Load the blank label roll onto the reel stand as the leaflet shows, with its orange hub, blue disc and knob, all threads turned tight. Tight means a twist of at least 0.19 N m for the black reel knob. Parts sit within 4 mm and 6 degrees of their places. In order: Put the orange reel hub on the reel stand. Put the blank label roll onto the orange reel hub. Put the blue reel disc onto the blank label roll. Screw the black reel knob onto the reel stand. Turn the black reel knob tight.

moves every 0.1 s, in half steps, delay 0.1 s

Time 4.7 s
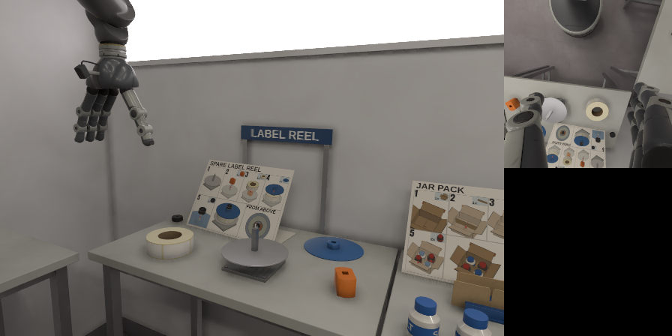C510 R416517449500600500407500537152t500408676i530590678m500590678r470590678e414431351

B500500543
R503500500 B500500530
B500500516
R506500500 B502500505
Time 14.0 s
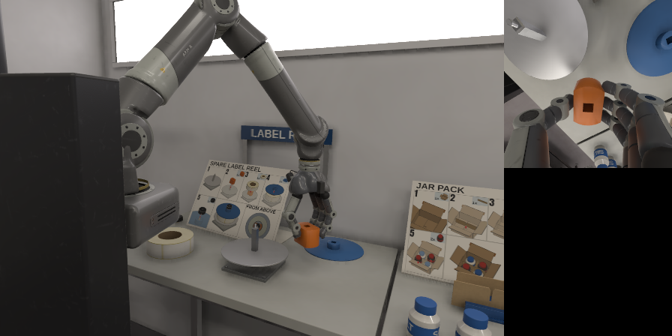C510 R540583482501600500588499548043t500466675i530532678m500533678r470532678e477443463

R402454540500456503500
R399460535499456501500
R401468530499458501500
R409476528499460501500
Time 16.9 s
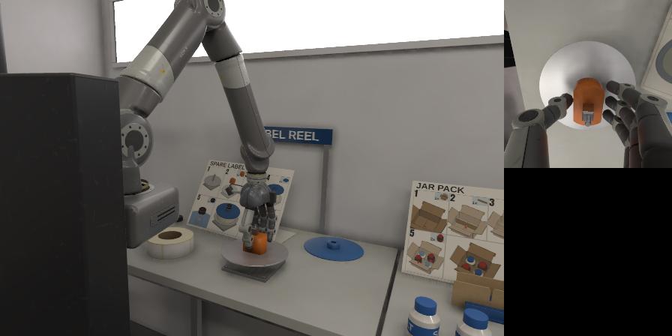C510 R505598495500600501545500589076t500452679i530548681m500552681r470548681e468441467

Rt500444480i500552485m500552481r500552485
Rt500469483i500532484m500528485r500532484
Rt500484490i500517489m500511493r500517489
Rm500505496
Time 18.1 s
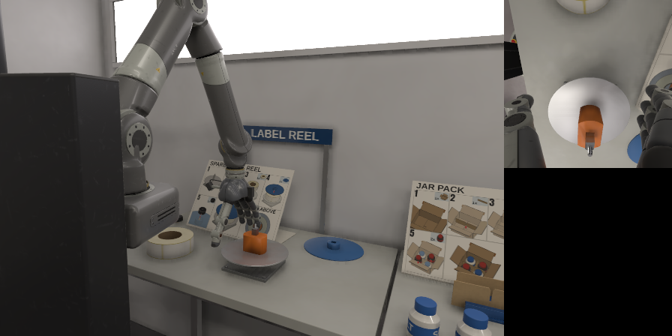C510 R485596502500600500546500589152t500393667i530605669m500604670r470605669e457438470

R384502544t500504503i500498502m500497502r500498502
R382502546t500507504i500496502m500495502r500496502
R385504546t500512506i500493503m500493503r500493503
R385504546t500498499i500501500m500502499r500501500
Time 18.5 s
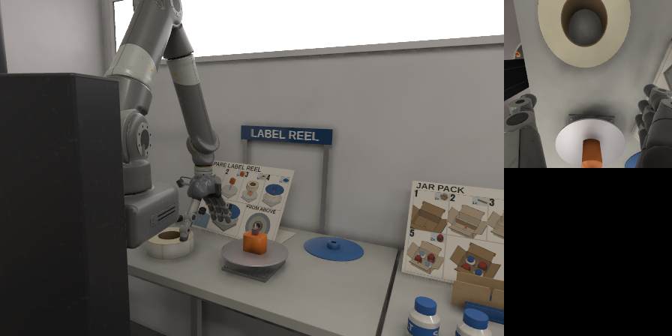C510 R459596513500600500546500589152t500399671i530601671m500599672r470601671e440438474

R388506543t500494497i500503499r500503499
R396510540r500503499e432516514
R421514531e448518515
R449516519
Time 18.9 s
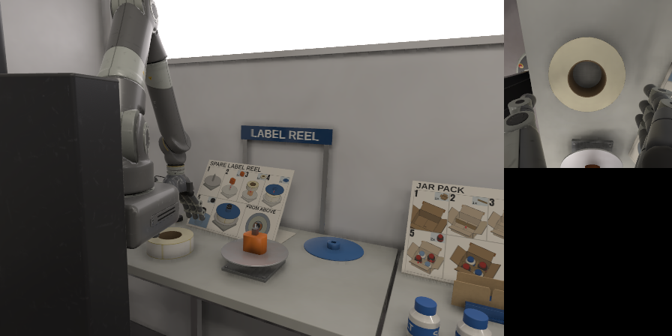C510 R436598522501600500546500589152t500396669i530603671m500602671r470602671e424441478

R477512508
R494504503
hold
hold
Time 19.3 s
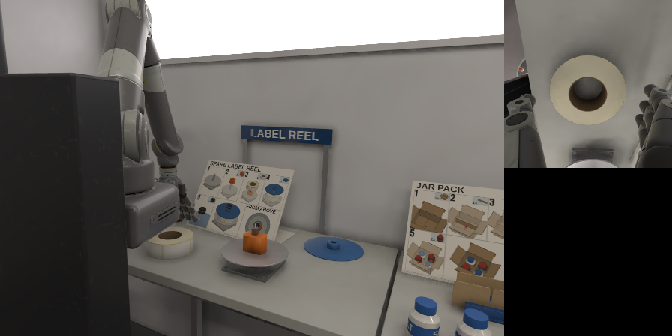C510 R431600524500600500546500589152t500396669i530603671m500602671r470603671e420443480

R501518501t500502501i500499501r500499501
R503534503t500506503i500497502m500498501r500496502
R501536501t500504503i500496503m500497502r500496503
R500530500t500508505i500491506m500492506r500491506
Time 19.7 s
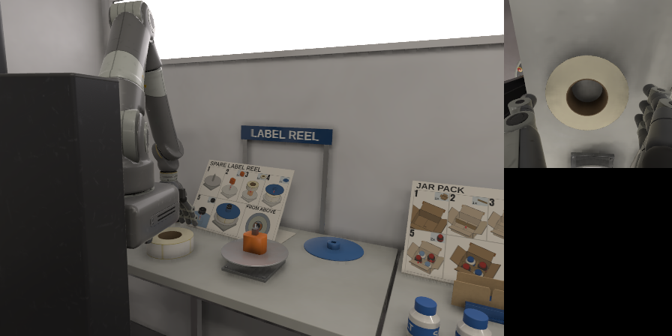C510 R431605524500600500545500589152t500399670i530601672m500602671r470601672e420446483

R500516500t500510505i500487506m500490507r500488506
Rt500513504i500486504m500488505r500486504
Ri500487502m500485503r500486502
Rt500495498i500493500m500488501r500489500
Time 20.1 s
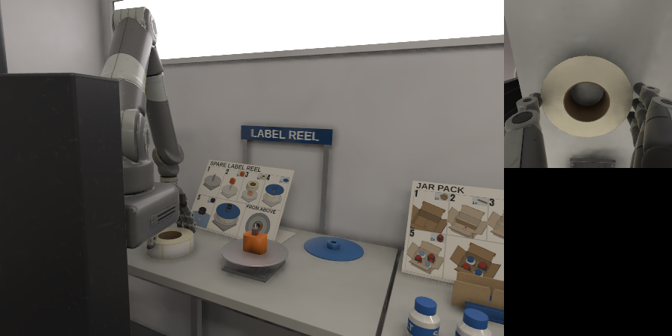C510 R431608524500600500545500589152t500409675i530586678m500589678r470586678e421448486

Rt500487494i500496500m500501500r500496500
Rt500491496i500499500m500498501r500501500
R500498497t500505502i500495501m500493502r500496501
Rt500524510i500486502m500480502r500486502
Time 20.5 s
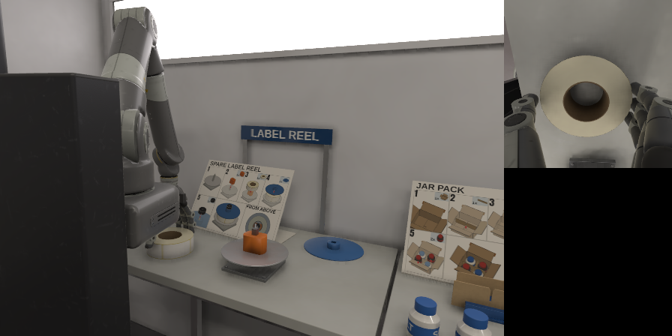C510 R431608524500600500545500589152t500400671i530581678m500586678r470581678e421448486

Rt500529511i500482502m500479502r500481502
hold
Rt500527509i500485501m500482502r500484501
R501496499i500487501r500486501
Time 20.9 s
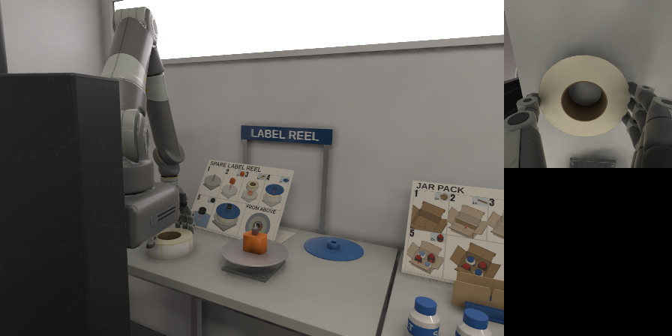C510 R431608524500600499545501589152t500404674i530574679m500579678r470575679e421448486

R511478497t500529510
R527454496
R554432489
R578416482
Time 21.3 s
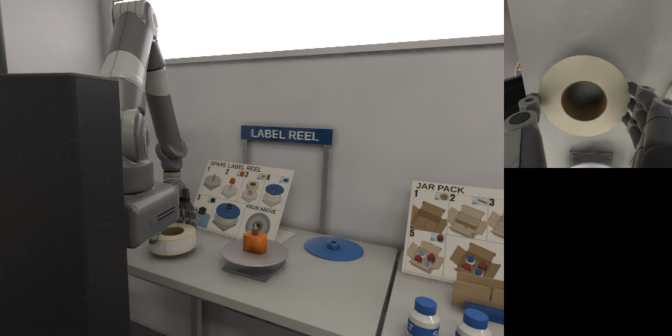C510 R435601524500600500545500589151t500405674i530574678m500579678r470574678e423445482

R593414484
R596418481
R596422478t500527509
R599424475
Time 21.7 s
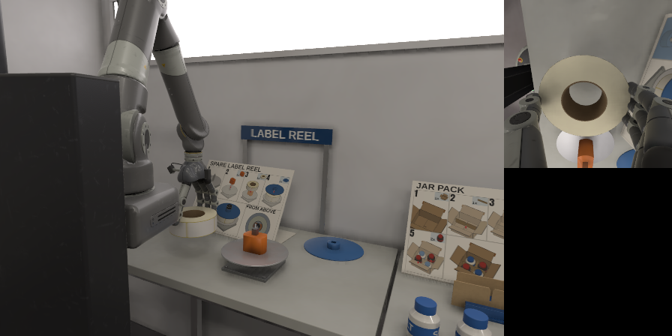C510 R455584519500600501545500589151t500405675i530574678m500580678r470575678e432434469

R602428470
R603434463
R602440455
R601446448
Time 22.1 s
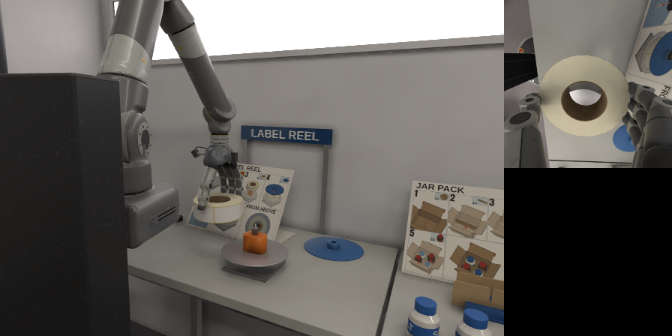C510 R478569512500600501545500589151t500405674i530574678m500580678r470575678e439428457

R602458441
R601478440
R582520450
R558560465
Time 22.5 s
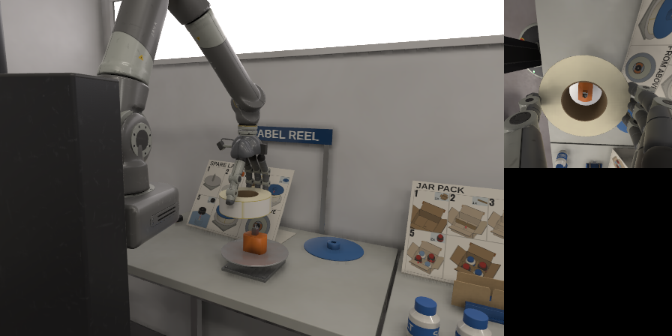C510 R500563499500600501545499589151t500405674i530574678m500580678r470575678e446426450

R528568483t500526509m500482503r500486502
R507552496
R497526497
hold
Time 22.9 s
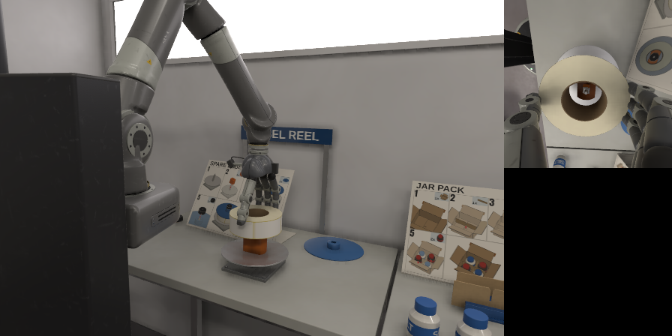C510 R505577495499600500545500589152t500404674i530574678m500579678r470574678e454431459

hold
hold
R500504506497500503500
R503514509494500503500t500525509
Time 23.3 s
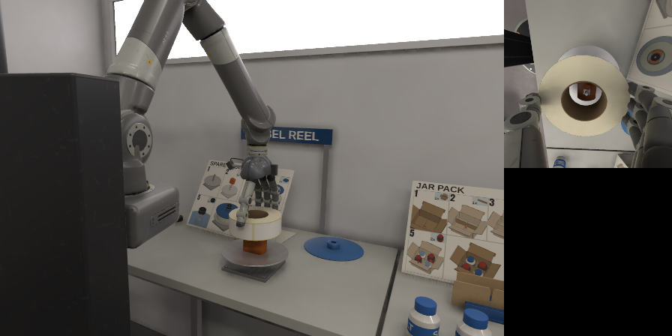C510 R505577495500600500545500589152t500404674i530574678m500579678r470574678e454431459

R503518506e504516527
R500516503e501512518
R499516499
R499522499
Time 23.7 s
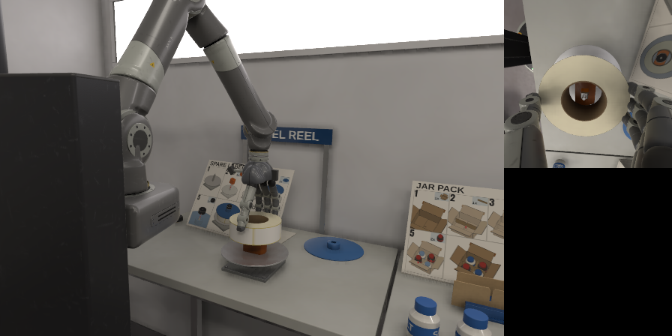C510 R505582497499600498545503589152t500404675i530574678m500579678r470574678e455435464

R500536500
R500544500
R501540499
R500528500t500524508m500482503r500486502
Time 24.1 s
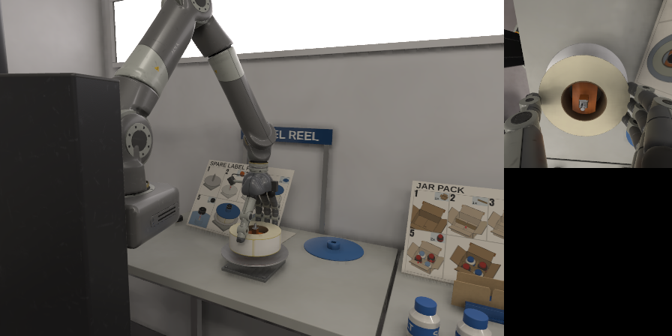C510 R505591497499600497545503589151t500404675i530574678m500579678r470574678e459439469

R499512499
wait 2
R499502499t500512505i500494501m500491502r500493501
Rt500500501i500499500m500499500r500499500
R499502499500498500500t500499499i500502500m500502500r500502500
Rt500498499i500503500m500503500r500503500
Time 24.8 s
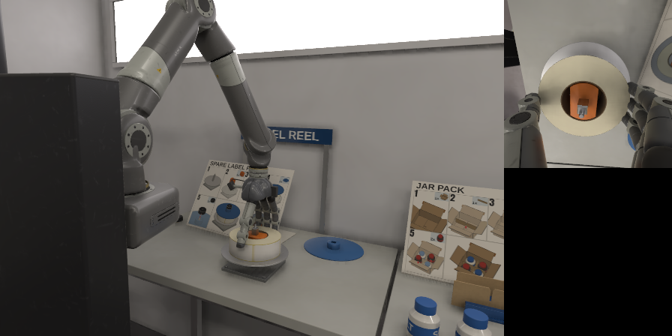C510 R505594497499600498545503589152t500403674i530574678m500579678r470574678e461441471

Rt500497498i500504500m500504500r500504500
R500496500t500493496i500512500m500506501r500512500
R500474500500498500500t500489492i500521495m500515496r500517496
R507452501500496500500t500510504i500494500m500493501r500494500
